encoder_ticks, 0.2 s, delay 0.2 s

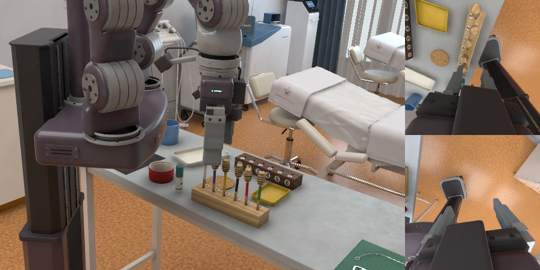R joints 45 2 2 121 0 55 -45, 269 -395 438, 0 0 -100, 0 -100 0, 94. L joints -10 14 33 125 5 9 -24, 307 140 227, -1 -1 -100, -49 -87 1, 44. Torso joints 911. Base. Camera 257 -1122 740, -1 93 -36, 100 3 5
2556,2068,2074,3424,2049,2675,1540,94,1930,2205,2421,3467,2100,2150,1778,44,911,0,0,2048

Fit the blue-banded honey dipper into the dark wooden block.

2555,2068,2074,3424,2048,2675,1540,94,2015,2241,2476,3454,2094,2074,1628,44,911,0,0,2048
